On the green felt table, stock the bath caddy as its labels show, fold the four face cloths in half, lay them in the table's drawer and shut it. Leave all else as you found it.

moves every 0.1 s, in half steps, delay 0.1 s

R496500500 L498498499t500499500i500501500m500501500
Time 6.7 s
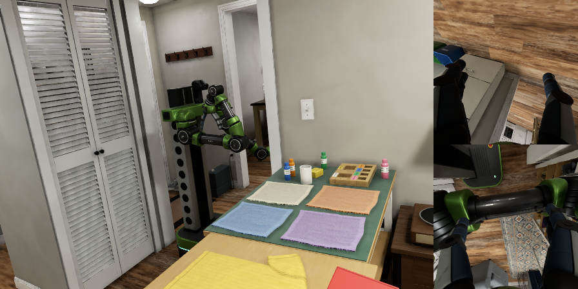C512 R484582769499600500583501444126t500425646i512574647m488574647e523606744 L665698916547588509426533558126t500575645i512426647m488426647e569664892

L493496496500504500500
L487496491500510500500
R498500499 L479496484499516502500t500497501i500502501m500502501
L473496482499520502500t500493503i500505502m500505502
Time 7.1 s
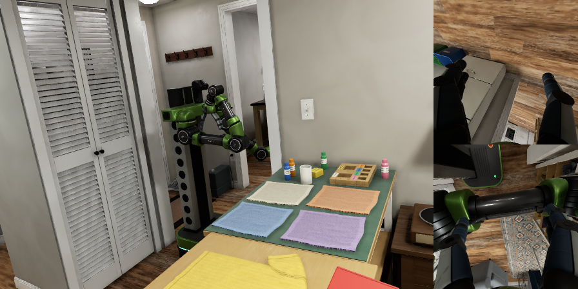C512 R484582769499600500583501444126t500425646i512574647m488574647e523606744 L664698915547588507429533562126t500574646i512427647m488427647e567666891

L469496477499522502500t500497501i500503501m500503501
L466496475499526502500t500491503i500507502m500507502
L463494472499528502500t500502499i500499499m500499499
L459494470498530504500t500491502i500507502m500507502
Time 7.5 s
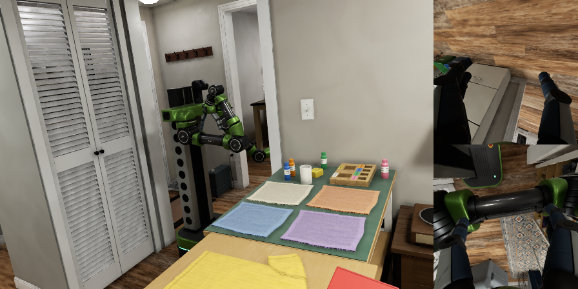C512 R484582769499600500583501443126t500425646i512574647m488574647e523606744 L658697910546589499439533572119t500568648i512432648m488432648e562670890

L459494467500532504500t500503497i500499498m500499498
L457494466500536504500t500497501i500503501m500503501
L454494463500538504500t500489502i500509502m500509502
L452494462500538504500t500501499i500499499m500499499
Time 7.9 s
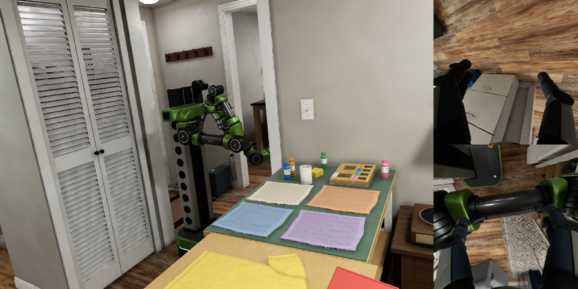C512 R484582769499600500583501443126t500425646i512574647m488574647e523606744 L651697905543590491452532582110t500563649i512436649m488436649e556674889

L449494460501540503500t500495500i500504500m500504500
L447494459501542503500t500507496i500495497m500495497
L445494458503544504500t500502498i500499498m500499498
L446492456503544504500t500501498i500500498m500500498
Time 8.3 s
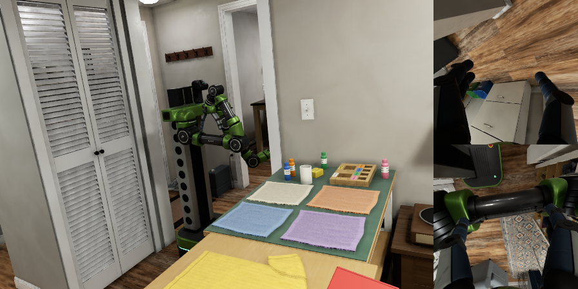C512 R484582769499600500583501443126t500425646i512574647m488574647e523606744 L643696898538590482473530591111t500564646i512436647m488436647e549678887

L444494455504544505500t500497499i500503499m500503499
L444494453504546505500i500501500m500501500
L442494452504546505500t500490501i500508501m500508501
L442494452504548505500t500497500i500504500m500504500
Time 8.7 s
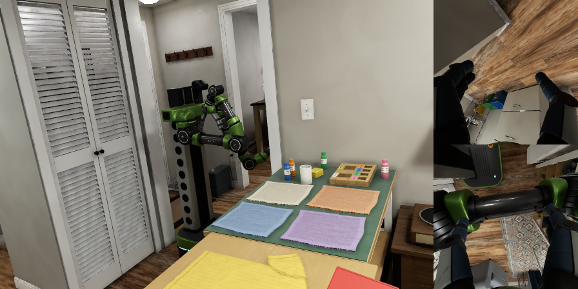C512 R484582769499600500583501443126t500425646i512574647m488574647e523606744 L632695889529592474500527596099t500557646i512442647m488442647e542681885

L440492451504548505500t500497500i500504500m500504500
L440492451505548503500t500498500
L438494450507550504500t500488501i500508501m500508501
L440494451507550504500t500497500i500503500m500503500
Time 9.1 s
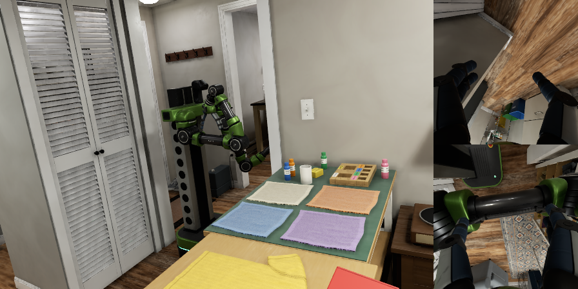C512 R484582769499600500583501443126t500425646i512574647m488574647e523606744 L623694882520593471523524594091t500553646i512445647m488445647e535684884

L440494451508550502500t500498499i500503499m500503499
L438494450508548502500t500499499i500501499m500501499
L439492448508548502500t500488499i500508500m500508500
L439494448511548501500t500498500i500504500m500504500
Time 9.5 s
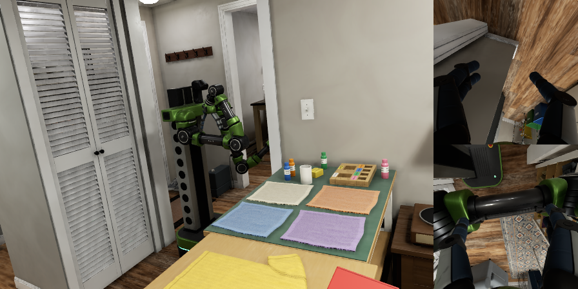C512 R484582769499600500583501443126t500425646i512574647m488574647e523606744 L612693872510595472552520583077t500545645i512451647m488451647e528686882

L441494449511548501500t500499500i500501500m500501500
L440494451511546501500t500501500i500501500m500501500
L442494452511546501500t500497500i500502500m500502500
L442494452510546498500t500487499i500509500m500509500
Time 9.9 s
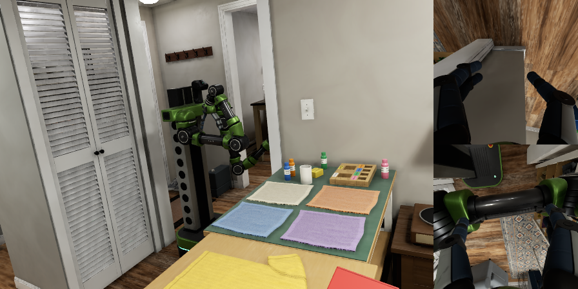C512 R484582769499600500583501443126t500425646i512574647m488574647e523606744 L602693864502597477572515567074t500544646i512453647m488453647e521687881

L444494453510544498500t500497500i500505500m500505500
L444494453510544498500t500498500i500502500m500502500
L445494453512542499500t500502500i500503500m500503500
L446494456511540497500t500499500i500501500m500501500
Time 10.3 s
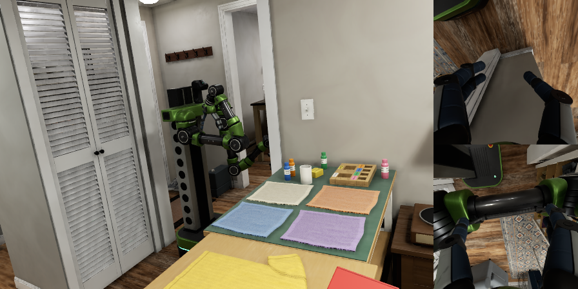C512 R484582769499600500583501443126t500425646i512574647m488574647e523606744 L593692856498599483587510548065t500540645i512459647m488459647e515688881

L450494458511538497500
L452494459511536497500t500492499i500505499m500505499
L452496462510536498500t500498500i500504500m500504500
L454496463510534498500t500492499i500507499m500507499
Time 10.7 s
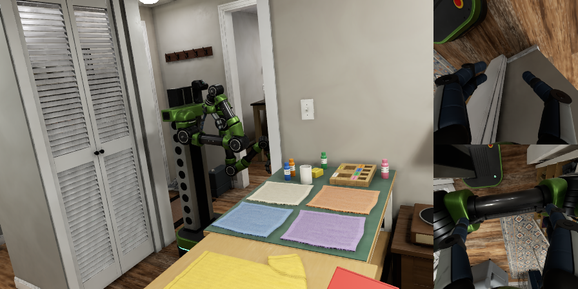C512 R484582769499600500583501443126t500425646i512574647m488574647e523606744 L585691849497599490596505529056t500536645i512462646m488462646e511688882

L457496466508532497500t500486498i500511499m500511499
L459496467509528496500t500497500i500502500m500502500
L464496470507526495500t500505501i500500501m500500501
L467496472506524497500t500506502i500500501m500500501
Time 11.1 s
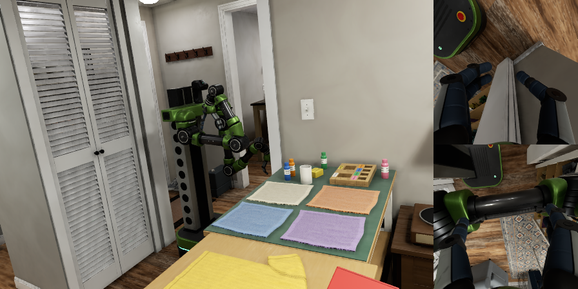C512 R484582769499600500583501443126t500425646i512574647m488574647e523606744 L578691844499600496599502513048t500532645i512467646m488467646e507688884

L470498475506522497500t500504501i500500501m500500501
L471498478506520497500t500501500
L479498484505516498500
L487496491
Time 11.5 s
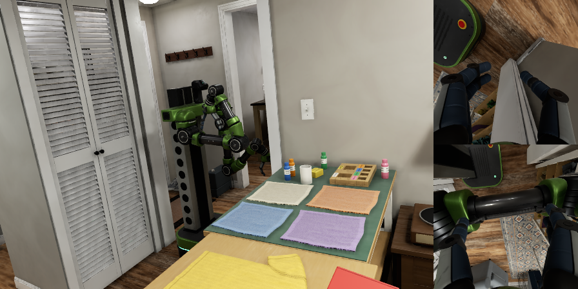C512 R484582769499600500583501443126t500425646i512574647m488574647e523606744 L574691840500600500600500502050t500534645i512467647m488467647e506688885

hold
hold
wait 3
R497496501 L499498502
R497492501e498494499 L499492502e500492500
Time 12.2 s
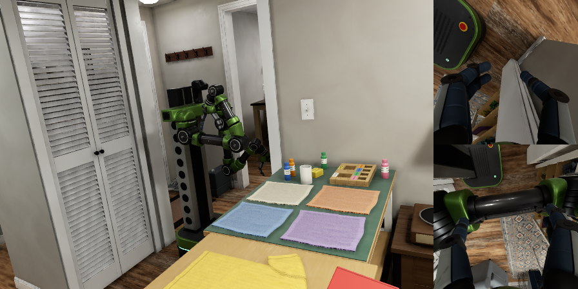C512 R484582769499600500583501443126t500425646i512574647m488574647e523606744 L574690840500600500600500501050t500534645i512467647m488467647e506688885

R497484501e498486499 L499484502e500484500
R497474501e500476500 L500474500e500474500
R499466502e500468500 L500466500e500466500
R499456502e500458500 L498456499e500456500
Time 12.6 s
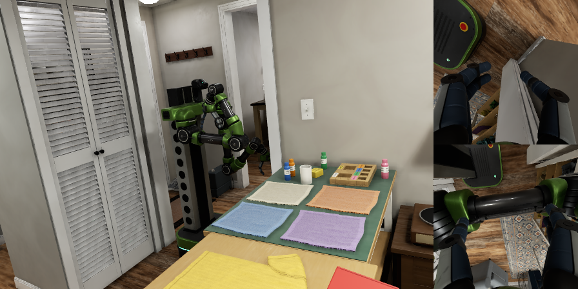C512 R484579769499600500583501444126t500425646i512574647m488574647e523603744 L574688840500600500600500501050t500534645i512467647m488467647e506684885

R499448502e500450500 L497448501e500450500
R497440501e500442500 L497440501e504446497
R497432501e501434498 L499432502e508446493
R497436501e501438498 L499436502e505446494
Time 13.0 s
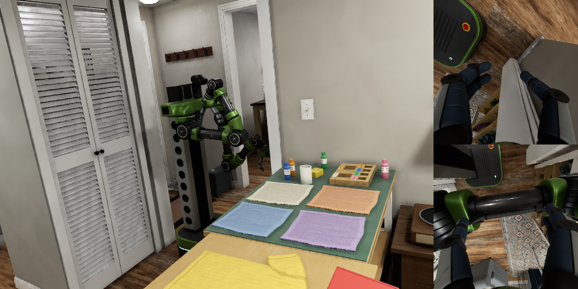C512 R484568769499600500583501444126t500425646i512574647m488574647e523593744 L574677840500600500600500501050t500534645i512467647m488467647e507676884

R499440502e500442500 L500438500e505446496
R499444502e500448500 L499444502e500446500
R499444502e500448500 L499444502e500446500
R497444501e500448500 L497446501e500446500
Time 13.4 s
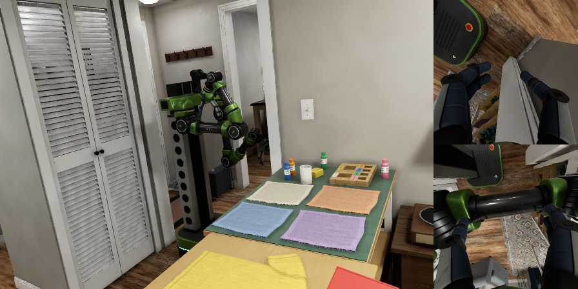C512 R484558769499600500582501443126t500425646i512574647m488574647e523583744 L574667840500600500600500501050t500534645i512467647m488467647e507667884

R497448501e500450500 L497448501e500446500
R497446501e500448500 L498446499e500446500
R497444501e500446500 L500444500e501446498
R497444501e500448500 L500444500e500446500
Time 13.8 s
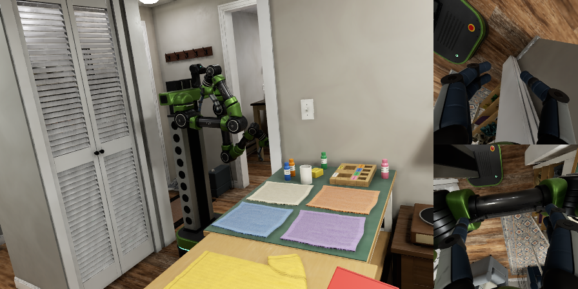C512 R484550769499600500583501444126t500425646i512574647m488574647e523574744 L574659840500600500600500501050t500534645i512467647m488467647e507657884

R499444502e500446500 L499444502e501446498
R499446502e500448500 L499444502e500446500
R498446504e500450500 L497446501e499446502
R496444503e500448500 L497444501e500446500
